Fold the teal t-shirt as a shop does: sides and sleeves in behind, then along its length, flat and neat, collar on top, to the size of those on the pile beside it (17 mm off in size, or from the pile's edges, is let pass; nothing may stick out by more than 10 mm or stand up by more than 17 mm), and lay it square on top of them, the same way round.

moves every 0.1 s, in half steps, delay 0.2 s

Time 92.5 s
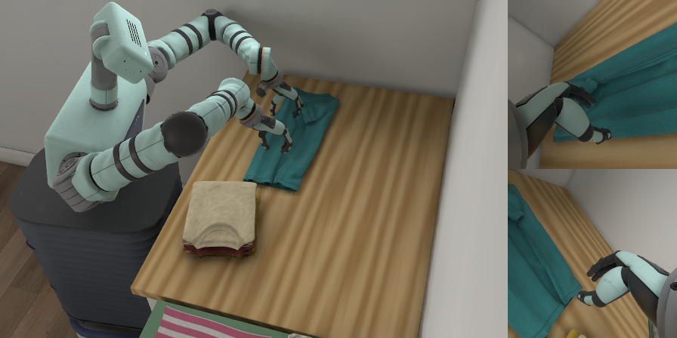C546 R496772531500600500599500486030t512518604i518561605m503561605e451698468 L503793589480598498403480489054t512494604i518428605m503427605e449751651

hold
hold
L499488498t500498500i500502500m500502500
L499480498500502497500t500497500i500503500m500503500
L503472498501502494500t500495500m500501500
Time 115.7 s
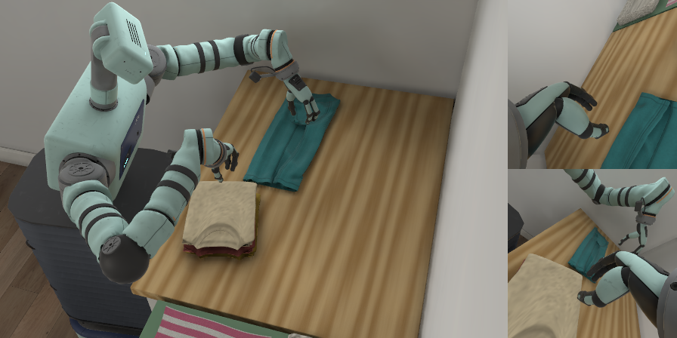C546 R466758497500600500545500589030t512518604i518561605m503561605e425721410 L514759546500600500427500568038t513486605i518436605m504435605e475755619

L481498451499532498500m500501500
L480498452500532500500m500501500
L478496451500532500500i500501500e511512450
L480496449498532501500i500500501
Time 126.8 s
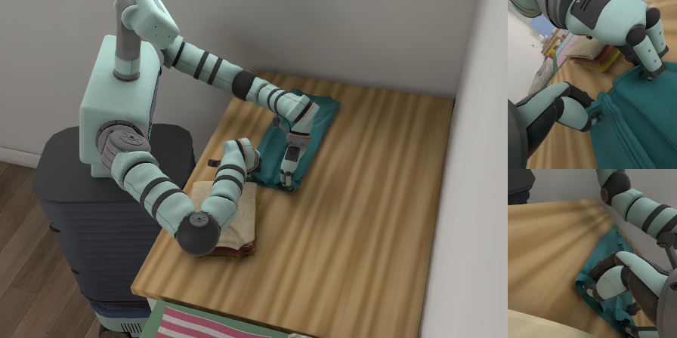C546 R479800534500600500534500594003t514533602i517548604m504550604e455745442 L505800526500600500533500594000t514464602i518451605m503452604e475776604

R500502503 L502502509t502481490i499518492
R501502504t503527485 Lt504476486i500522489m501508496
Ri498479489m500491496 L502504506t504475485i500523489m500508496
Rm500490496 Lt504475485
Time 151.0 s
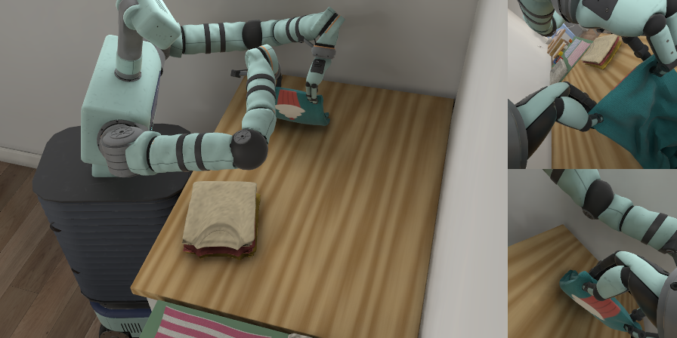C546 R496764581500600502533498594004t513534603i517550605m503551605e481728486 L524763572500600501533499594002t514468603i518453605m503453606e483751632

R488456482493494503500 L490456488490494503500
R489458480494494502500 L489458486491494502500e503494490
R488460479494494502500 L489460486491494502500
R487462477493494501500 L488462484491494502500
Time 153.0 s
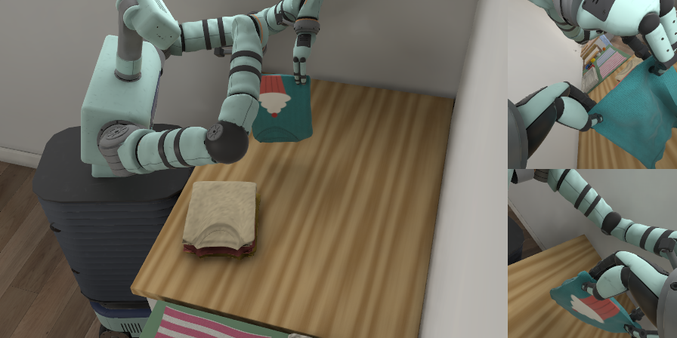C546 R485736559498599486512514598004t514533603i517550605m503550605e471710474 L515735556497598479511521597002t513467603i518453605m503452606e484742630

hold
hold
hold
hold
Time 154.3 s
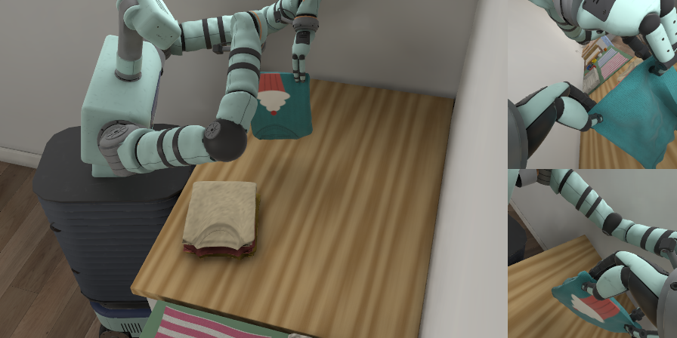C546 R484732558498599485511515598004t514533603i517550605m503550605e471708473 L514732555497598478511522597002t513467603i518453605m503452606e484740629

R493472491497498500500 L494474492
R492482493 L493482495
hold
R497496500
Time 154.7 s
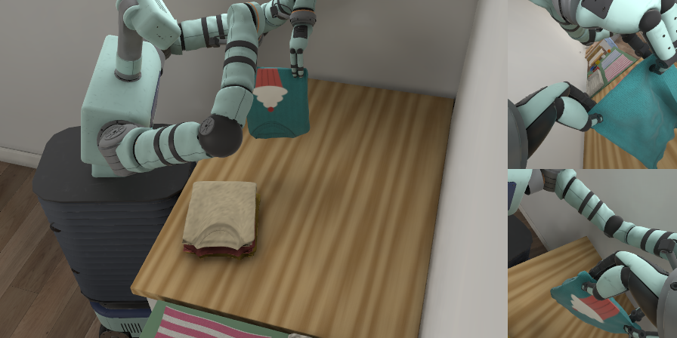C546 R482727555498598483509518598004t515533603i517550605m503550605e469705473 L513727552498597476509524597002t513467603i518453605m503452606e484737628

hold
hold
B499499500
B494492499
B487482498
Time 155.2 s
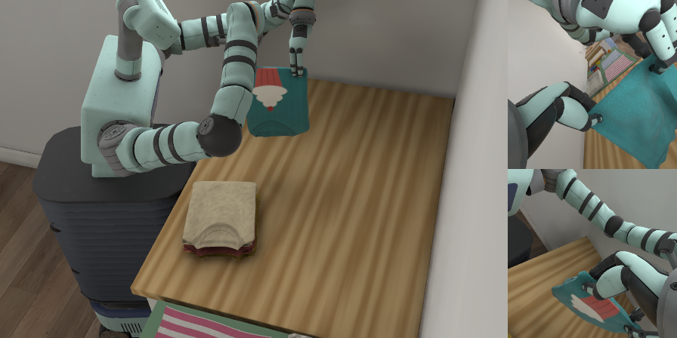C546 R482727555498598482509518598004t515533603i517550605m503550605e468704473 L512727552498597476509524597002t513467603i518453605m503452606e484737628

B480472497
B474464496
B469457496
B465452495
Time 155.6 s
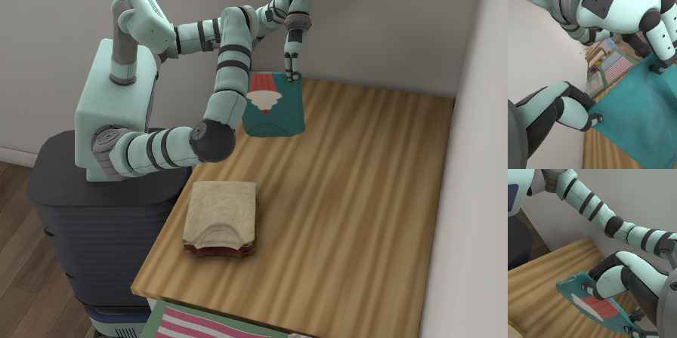C546 R477727548498598482510518598004t515533603i517550605m503550605e462704465 L508727546498597476510525596002t513467603i518453605m503452606e479737620

B464450495
B465451495
B466454495
B469458495
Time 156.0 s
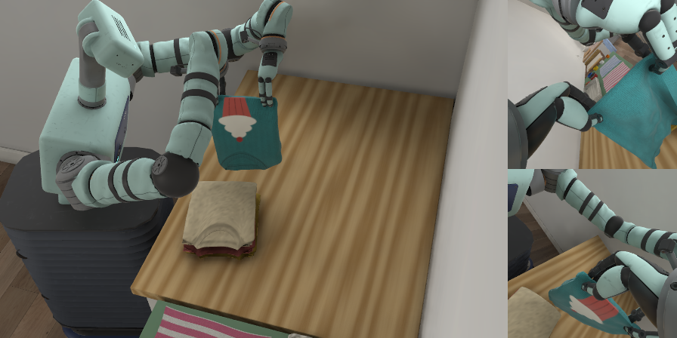C546 R461727525498598482511518598004t514533603i517550605m503550605e446704444 L491727522498597476511524596002t513467603i518453605m503452606e465737598

B475465496
B481473497
B488483498
B495493499
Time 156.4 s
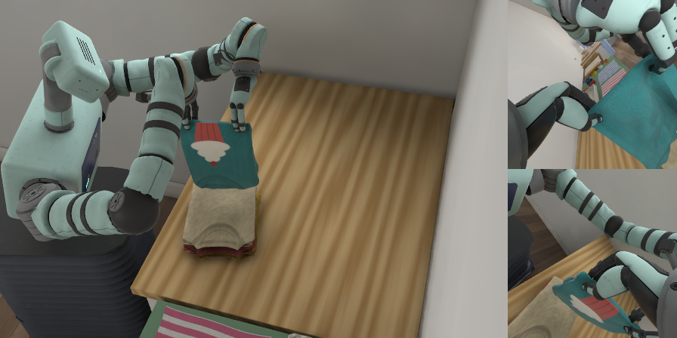C546 R446726505498599483512517598004t514533603i517550605m503550605e431704425 L476726501498597476512524596002t513467603i518453605m503452606e451737579

Lt504468482
hold
hold
Lm501514493
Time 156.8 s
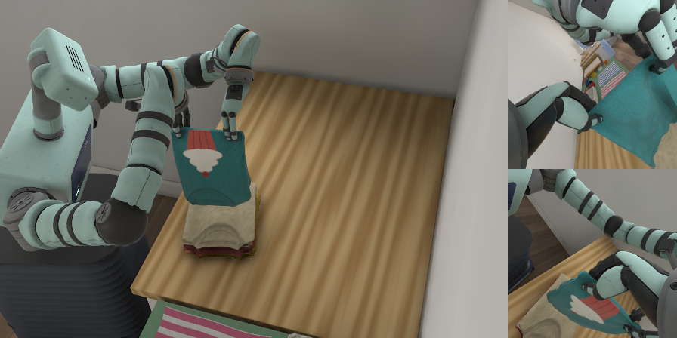C546 R444727501498598483513518598004t514533603i517550605m503550605e427704420 L474727497497597476513524596002t513467603i518453605m503452606e448737574

hold
hold
Li498524487
hold
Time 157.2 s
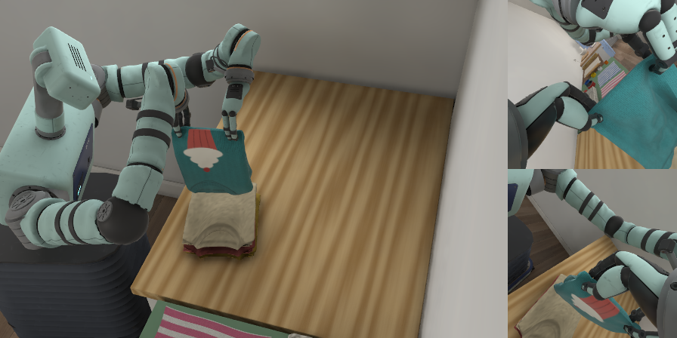C546 R443727501498598483513517598004t514533603i517550605m503550605e427704420 L473727497497597476513524596002t514467604i518453605m504452606e448737574

hold
hold
hold
hold
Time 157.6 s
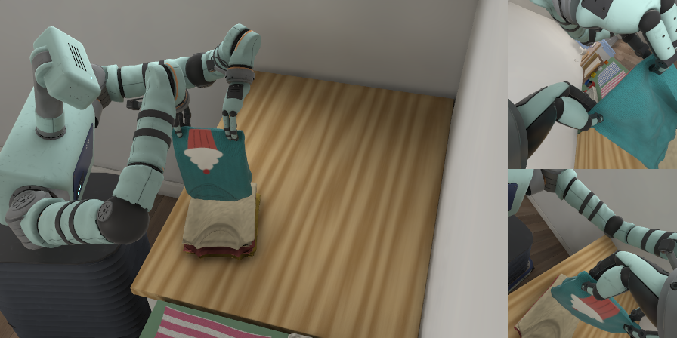C546 R444727501498598483513518598004t514533603i517550605m503550605e427704420 L474727497497597476513524596002t514467604i518453605m505452606e448737574

hold
hold
hold
hold
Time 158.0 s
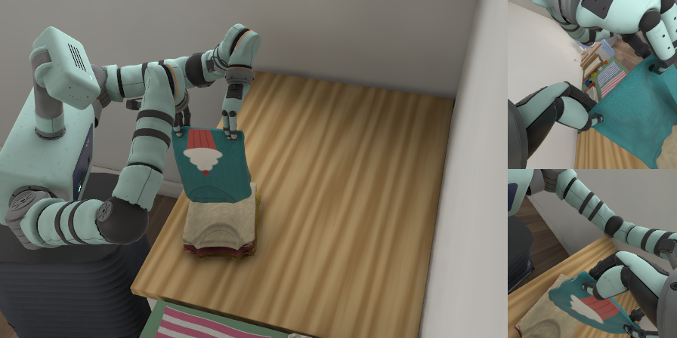C546 R444727501498598483513518598004t514533603i517550605m503550605e427704420 L474727497497597476513524596002t514467604i518453605m505452606e448737574

hold
hold
hold
hold
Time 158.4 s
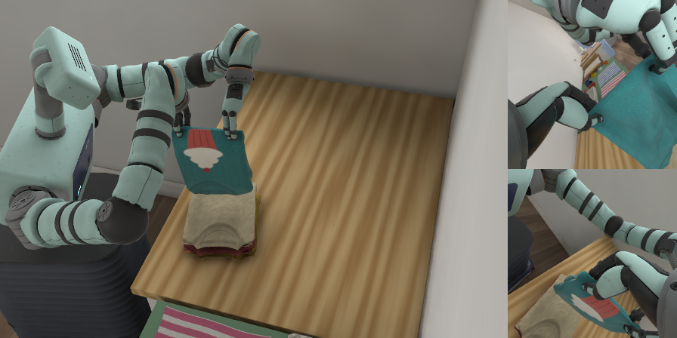C546 R444727501498598483513518598004t514533603i517550605m503550605e427704420 L474727497497597476513524596002t514467604i518453605m505452606e448737574

hold
hold
hold
hold
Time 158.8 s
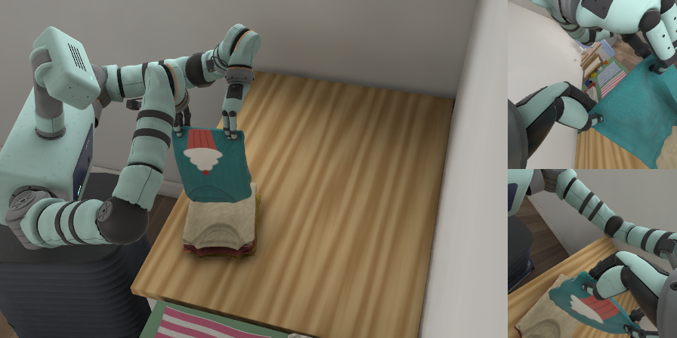C546 R444727501498598483513518598004t514533603i517550605m503550605e427704420 L474727497497597476513524596002t514467604i518453605m505452606e448737574

hold
hold
hold
hold
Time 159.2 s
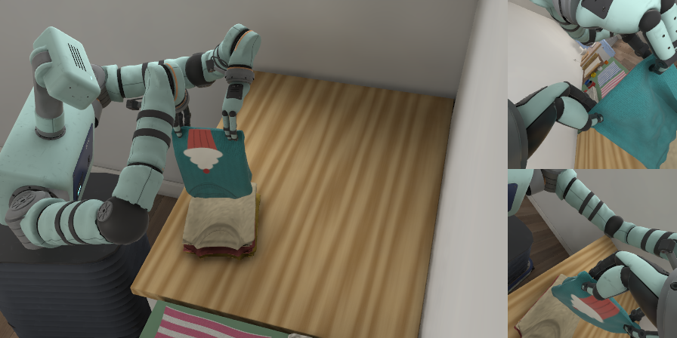C546 R444727501498598483513518598004t514533603i517550605m503550605e427704420 L474727497497597476513524596002t514467604i518453605m505452606e448737574

hold
hold
hold
hold
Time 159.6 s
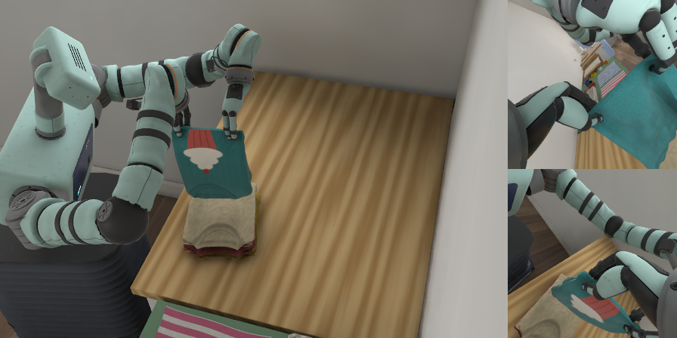C546 R444727501498598483513518598004t514533603i517550605m503550605e427704420 L474727497497597476513524596002t514467604i518453605m505452606e448737574

hold
hold
hold
R498498494 L498498494
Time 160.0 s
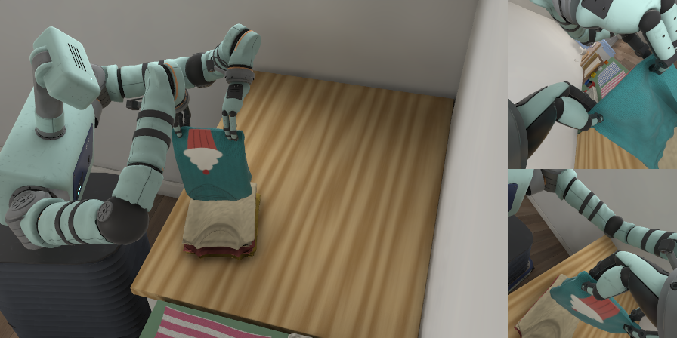C546 R444727501498598483513518598004t514533603i517550605m503550605e427704420 L474727497497597476513524596002t514467604i518453605m505452606e448737574

R499498486 L497498487
R498496476503498500500 L498496478500498500500
R496496470 L499496473
R498498463502498499500 L498498466497498500500
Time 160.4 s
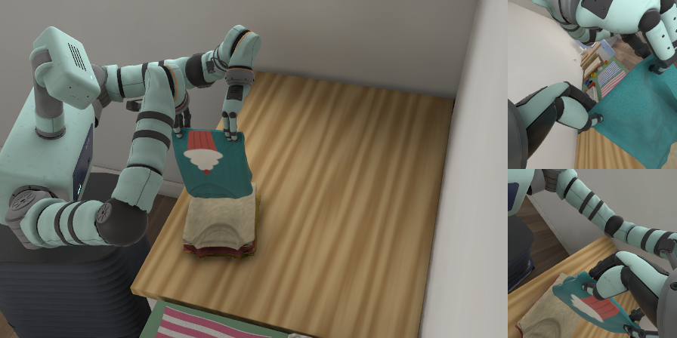C546 R444727500498598483513518598004t514533603i517550605m503550605e426705419 L474727496497597476513524596002t514467604i518453605m505452606e448737573

R499498460504498499500 L498498463
R499498460504498499500 L498498463497498500500
R498498458503498500500 L497498461497496500500
R497500461 L497498464
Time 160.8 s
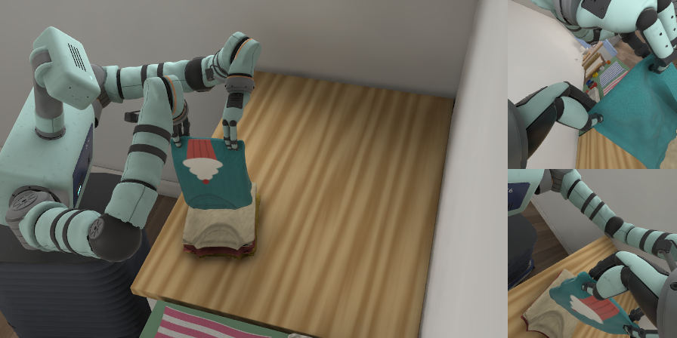C546 R444727492498599486511514598004t514533603i517550605m503550605e423707411 L474727489497597475511525596002t514467604i518453605m505452606e448736567

R497500461502498499500 L497498464497498500500
R497498461503498500500 L498500466497498500500
R498498463503498500500 L497500464497498500500
R498500463 L497500464497498500500
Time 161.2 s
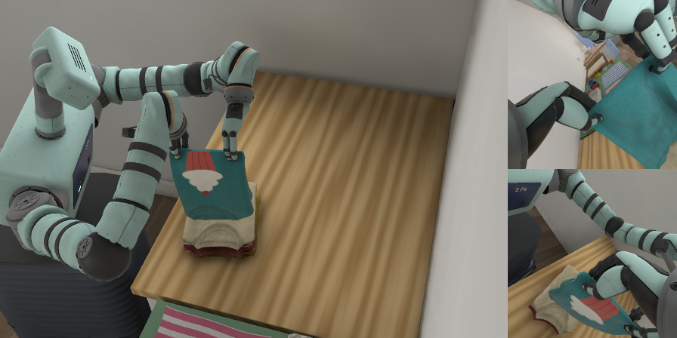C546 R444727483499599488510512599004t515533603i517550605m503550605e419710404 L474727480497596474509526596002t514467604i518453605m505452606e448735561

R497500464500498500500 L497498467
R497500464502498499500 L497498467497500500500
R495500465 L497500467
R496502463 L497502464496498498500
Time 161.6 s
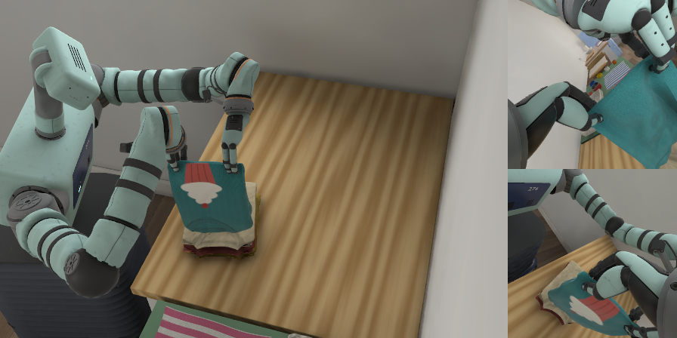C546 R444728474499599490508510599004t515534603i517550605m503550605e414713397 L474728471498596473508527596002t514467604i518453605m505452606e448735555

R496504463501500502500 L496504463494498499500
R496508460 L494508461
R496512457502500499500e480530475 L493512459494500499500
R493516459e502558480 L494516461494500499500
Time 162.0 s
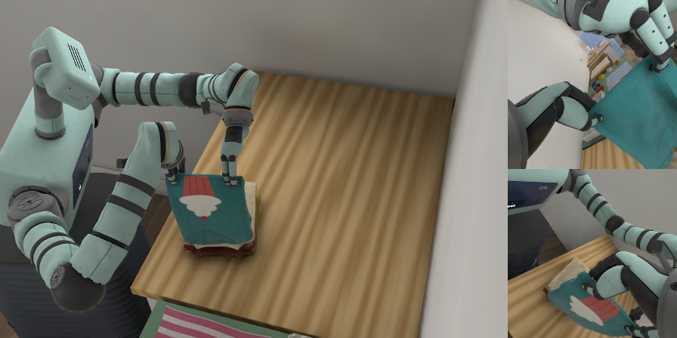C546 R444729465499600491508509599004t515534603i517550605m503550605e408715392 L474729463498595470508530595002t514467604i518453605m505452606e446734548

R494518464e517576489 L497520464494500499500
R498520471e507558489 L496520470
R498524478e494534489 L497522480497500500500
R497528490500500500500e490522490 L495526491
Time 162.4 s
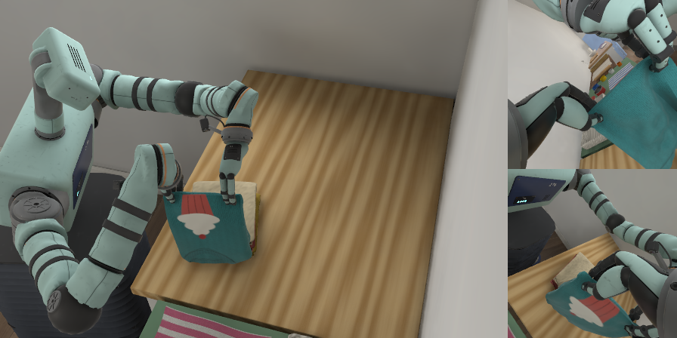C546 R443733455500600493508507599004t515534603i517550605m503550605e407726387 L473733453497594467508533594002t514467604i518453605m505452606e445736542

R496530501e495522494 L496532501
R498534507e499524496 L496536508
R499536511498500501500 L499534511
R498522517496500501500 L499522518498500501500
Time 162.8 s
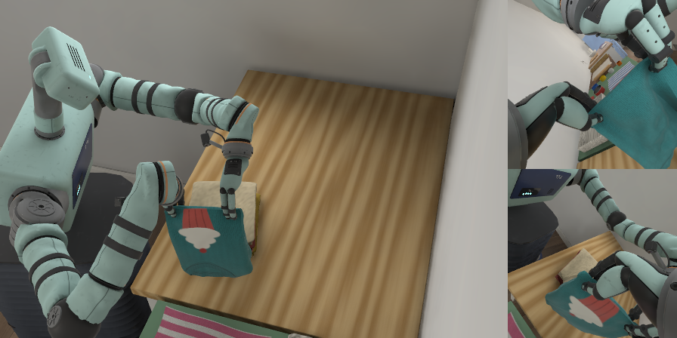C546 R443740452500600493509507599004t515534603i517550605m503550605e404732385 L473740450498594466508534594002t514467604i518453606m505452606e444741541

R497508525493500501500 L498510527497500500500
R500500538486500501500 L499500537494500499500
R500500548480500501500 L501498546493500501500
R501500553480500501500 L502500550491500502500
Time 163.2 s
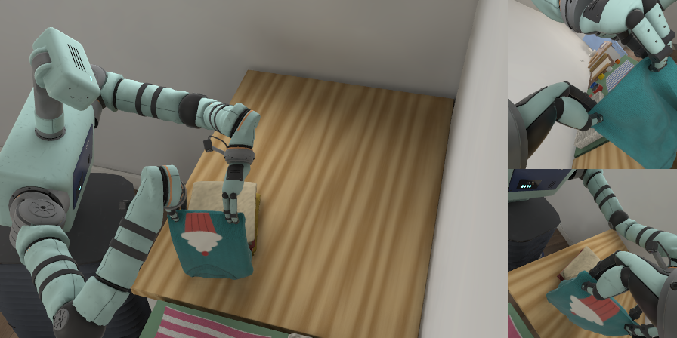C546 R443746455499599490508510599004t515534603i517550605m503550605e407734385 L473746453498594465508535593002t514467604i518453606m505452606e445747545

R502500550480500501500 L500502548491500502500
R501502543483500501500i500477489 L498504542493500501500
R500506538486500501500 L500506538493500501500
R499512537486500501500 L500510536493502501500
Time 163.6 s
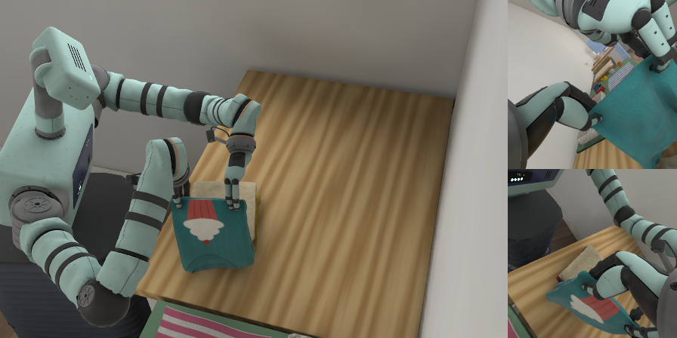C546 R444747465498597475508525596004t515533603i517550605m503549605e418729395 L474747463497591459507541591002t514467604i518453606m505452606e447754555

R499516537486500501500 L500516536493502501500
R499520537486500501500m501489495 L500520536491500502500
R500522536484500500500 L499522537491500502500
R500524536487500500500t503531482 L500524536491500502500
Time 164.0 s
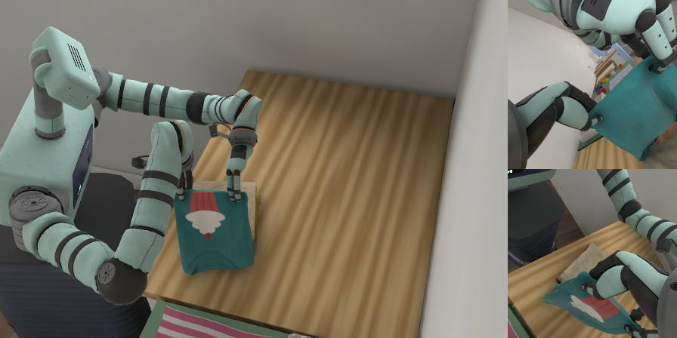C546 R444750473496593464508537593004t514533603i516549605m503549604e425726404 L474750471497589454508546589002t514467604i518453605m505453606e446761562

R499524534487500500500 L499524534491500502500
R499526534487500500500 L499526531490500500500
R499526534487500500500m500489495 L501526533490500500500
R499526534488500502500e524514542 L499526534491500502500
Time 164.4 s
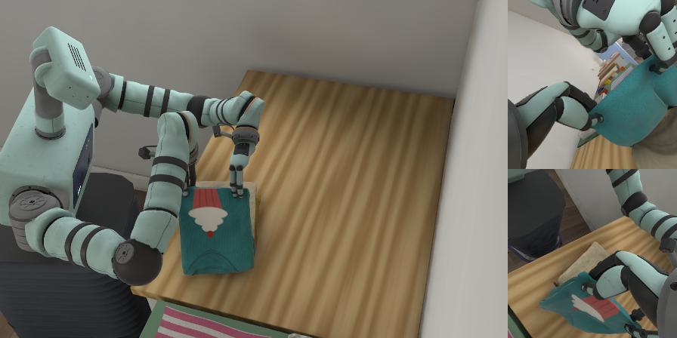C546 R445755481496588453507547588004t514533604i516549605m504549605e431725413 L475755478496585448507552585002t514467604i518453605m505453606e443769569

R501524533488500502500 L499526534491500502500
R499524531487500500500 L501524533490502500500
R499522534489500499500t503532482 L499522531490502500500
R499522534490500500500 L499522531490500500500
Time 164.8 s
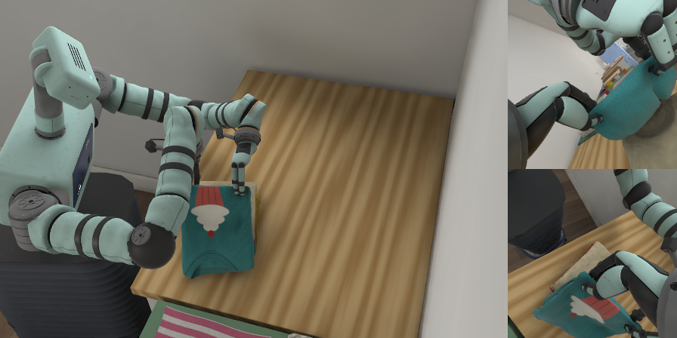C546 R445762488495583445507555583004t514532604i516549605m502548604e436726422 L475762486495581442506558581002t514467604i518453605m505453606e439778574

R499522531490500500500i500478489 L499522531490500500500
R499522531490500500500 L499522531490500500500
R499522531490500500500i500478489m502489495 L501524533491500502500e478530507
R499524531490500500500t503533481i499478489 L501524533491500502500
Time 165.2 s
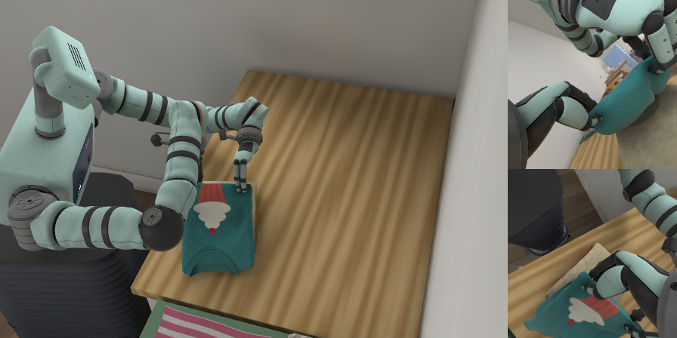C546 R445767495494578438507563578004t514532604i517549605m502548604e439726432 L476767493495576435507565576002t514467604i518453605m505453606e434785579

R499524531490500500500 L501524530490500500500
R500520528492500499500 L498520527490500500500
R499518524493500501500 L499518524490500500500
R498516520494498499500 L499516518493500501500
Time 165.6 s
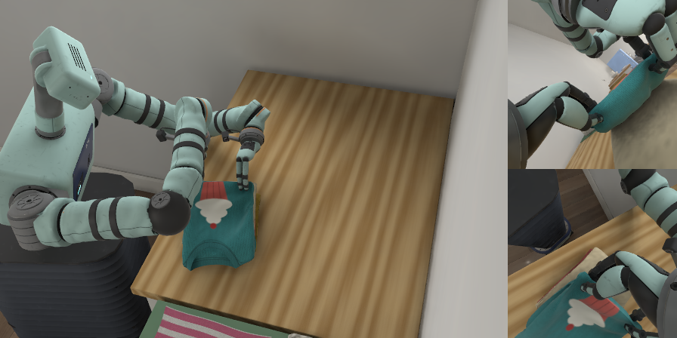C546 R446773502494572431506569572004t515532604i517548605m505547605e441727443 L476773500494571430506570571002t514468604i518453605m505453606e428792581

R498512514496498498500 L498512514496500501500
R500508510497500500500i499478489 L499508511496500501500
R498504507 L498504507
hold
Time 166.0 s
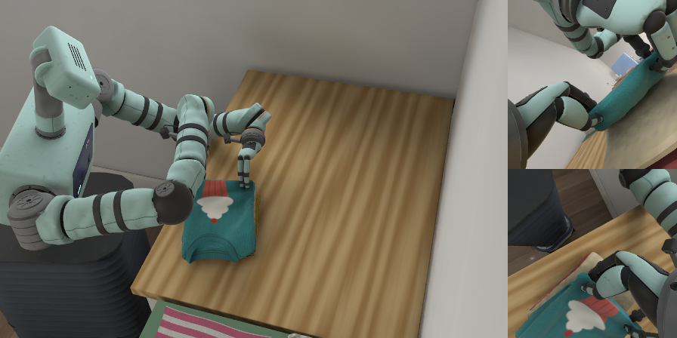C546 R446777506494569428506573568004t515531604i517548605m505547605e442729450 L476777504494567426505574567002t514468604i518453605m505453606e425795583

R497498500
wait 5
R498496497
hold
hold
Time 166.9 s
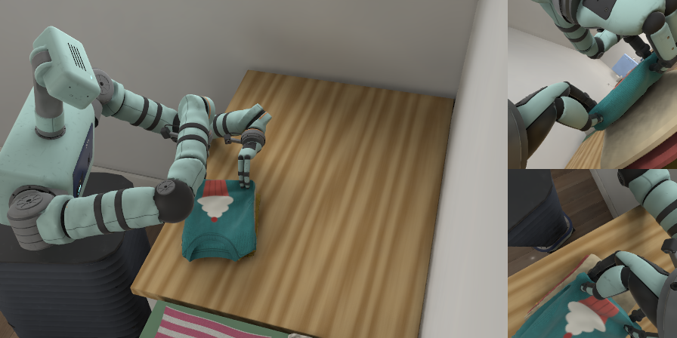C546 R446778508494568427506573568004t515531604i518547605m505547605e442729451 L476778505494566425505575566002t514468604i518453605m505453606e424796583

hold
hold
hold
hold
hold
hold
hold
hold
hold
hold
hold
hold
hold
Lt504467481
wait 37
L498496497e506492508
Le512478531
Le517464547
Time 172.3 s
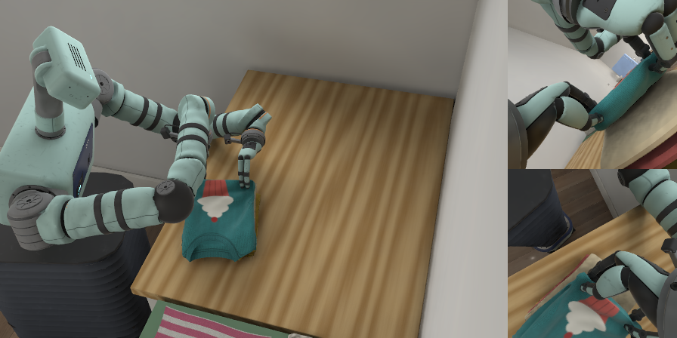C546 R446778507494568427506573568004t515531604i518547605m505547605e442729451 L476778505494566425505575566002t514468604i518454605m505453606e424796583

Le517456550
Le518452545
Le512464528
hold
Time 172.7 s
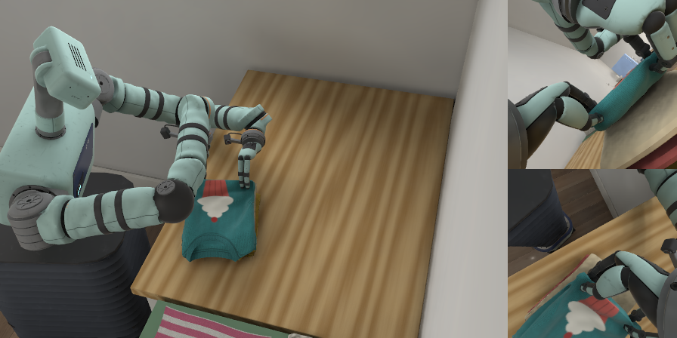C546 R446778507494568427506573568004t515531604i518547605m505547605e442729451 L476778505494566425505575566002t514468604i518454605m505453606e427789593

hold
hold
R498498501 L498498501
R498498504497500500500e502512509 L498500504497502500500
R498500507e502512512 L499500508
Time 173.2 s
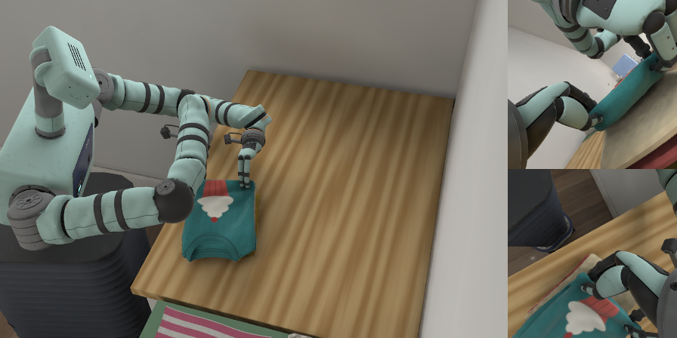C546 R446778507494568427506573568004t515531604i518547605m505547605e442729451 L476778505494566425505575566002t514468604i518454605m505453606e428785597

R499504511 L499502511
R500504513497502500500 L499504511498500501500
R498504514 L498506514497502500500
R498504514497500500500 L498504514497502500500
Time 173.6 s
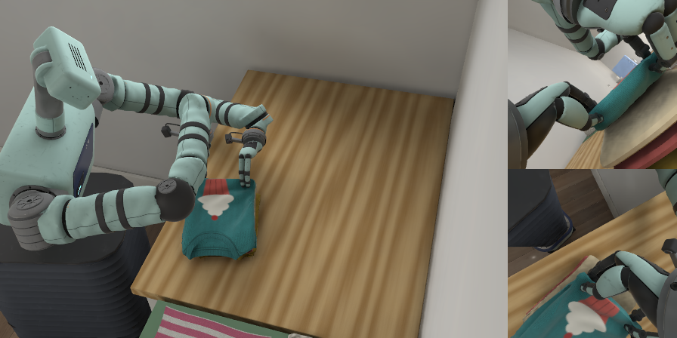C546 R446779509494568426506574567004t515531604i518547605m505547605e442730453 L477779507493565424506576565002t514468604i518454605m505453606e427786597

R500506516497500500500 L500504513497500500500
R500506516497500500500 L500506513497500500500
R498506514496502501500 L498506514496502501500
R497506512496502501500 L499506511
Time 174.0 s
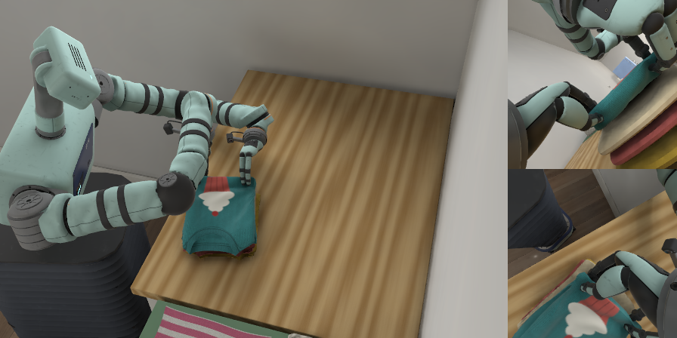C546 R447781513493566425506576565004t515531604i518547605m505547605e442731458 L477781510493563423506578563002t514468604i518454605m505453606e426787598

R499506511497500500500 L497506510
R499504508497500500500 L499502508497500500500e495512491
R499502506497500500500 L498502507e496514485
R498502504497500500500 L498502504e498508491
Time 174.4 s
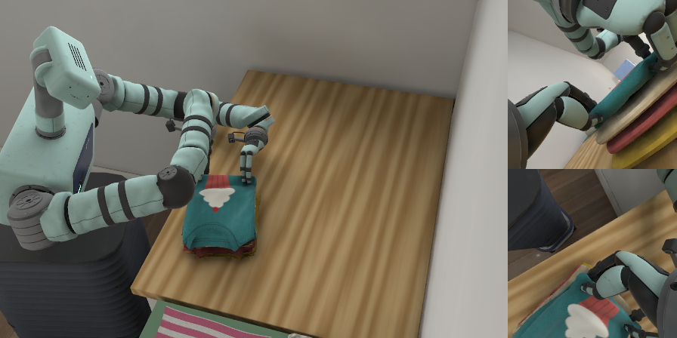C546 R447782516492563423506578563004t515531604i518547605m505547605e441732463 L477783513492561421506579561002t514468604i518454605m505453606e424788599

R497500502 L498500501
L498498501
hold
hold
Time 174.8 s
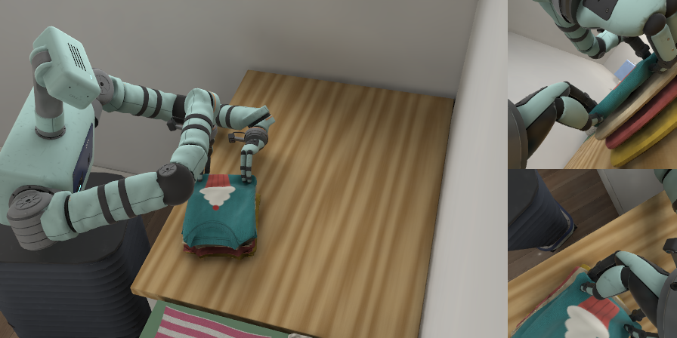C546 R447783517492561422506579561004t515531604i518547605m505547605e441732466 L477783515492560421506580560002t514468604i518454605m505453606e423791597

R498498501 L498498501
R499498506 L498500504498500501500
R498498507497500500500 L498500504
R498498507496500501500 L498498504497502500500e498508488
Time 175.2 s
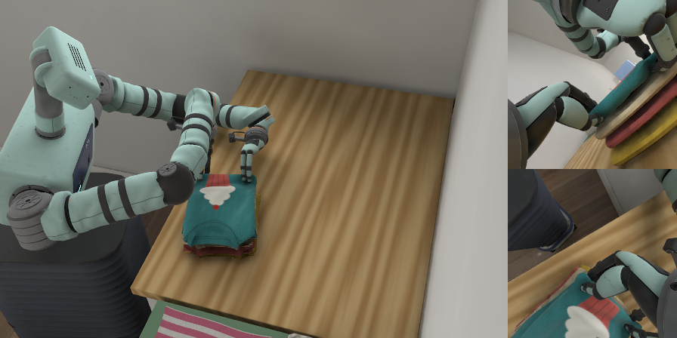C546 R447784518492562422506579561004t515531604i518547605m505547605e441732466 L477783515492560421506580560002t514468604i518454605m505453606e423791598

hold
hold
hold
hold
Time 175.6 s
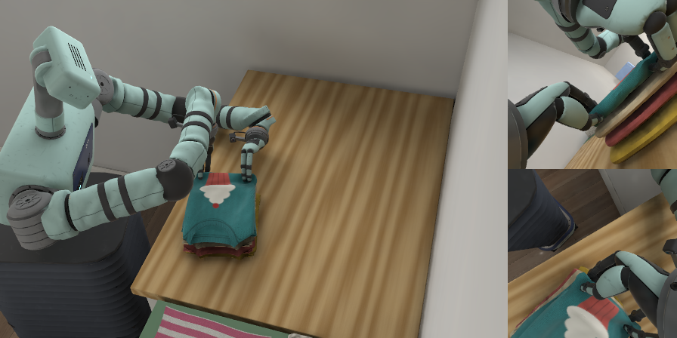C546 R447784519491560420506580560004t515531604i518547605m505547605e440732468 L477784516491559419507581558002t514468604i518454605m505453606e422792596

L498498501500498500500
R497498500500502497500t501529485i499482492m499492496 Lt502472485i498519490m499510494
R497498502t499511495i499495497m499501499 L498496504t500490495i499505497m499500497
R498498507500500500500t498493499i501508500m499510500 L498496507t499507500i500491500m499491499
R500496513498500501500t499489500i502511500m500511500 L498496514498500501500t499512501i500488500m500489500
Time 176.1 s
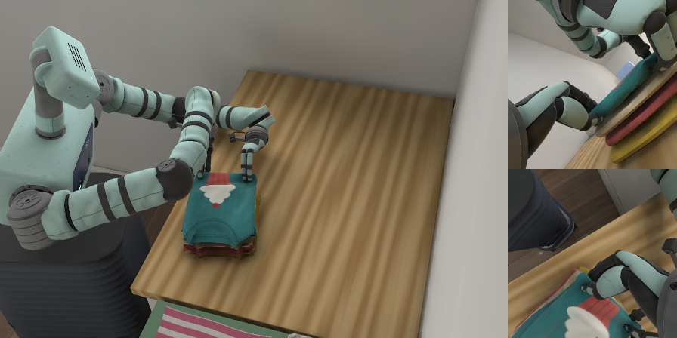C546 R447784519491560421507580560004t514531604i516548605m504547605e440732468 L477784516491558419506581558002t514468604i518454605m503453606e422792597

R498496517497500500500t499487501i502511501m500510501 L499496518t499513501i500488500m500490500e495508497
R498496520t499492501i501506501m500504501 L498496520i500493500e493510495
R498494520500498500500t500497500i500501500 L498494520499498498500t500503500i500498500m500499500e494506499
R499492518 L499492518i500501500
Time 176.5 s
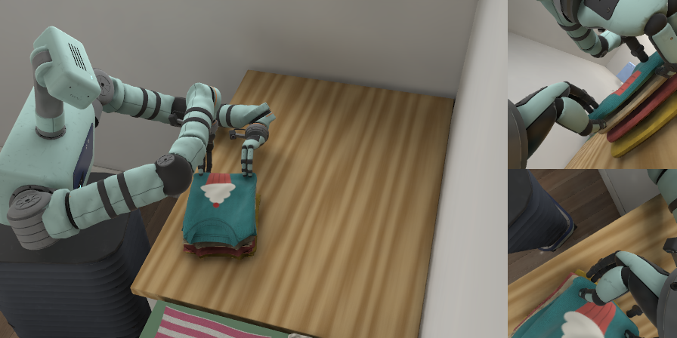C546 R447784523491559420507581558026t513521604i518559605m504559605e439732472 L477784520491558419506582558026t513479605i518441605m503441605e421793597

R500492516t500501500 L498494517500500500500t500499500
R498492514 L500490516
R498488514502500499500 L500486516503500500500
R498484514504498499500 L498484514504500499500
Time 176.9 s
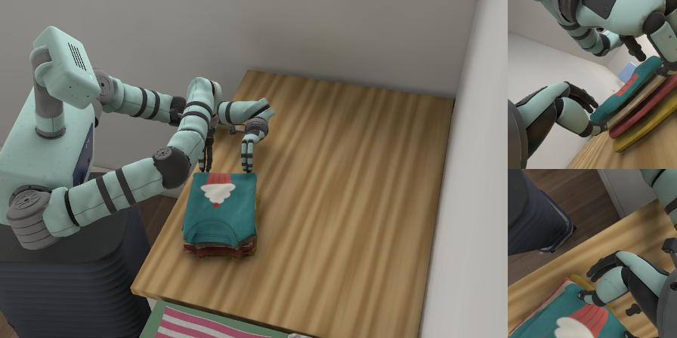C546 R447783527492559420506581559027t513520604i518559605m504559605e437732477 L478783525492557418505582557027t513481605i518441605m503441605e420793599

R499480511507498499500t500499500 L497482512504500499500
R497478510509500498500 L499478511507498499500i500499500
R497476510509500498500i500501500m500501500 L499476511507498499500t500501500m500499500
R499474508512500498500 L497474510507500499500
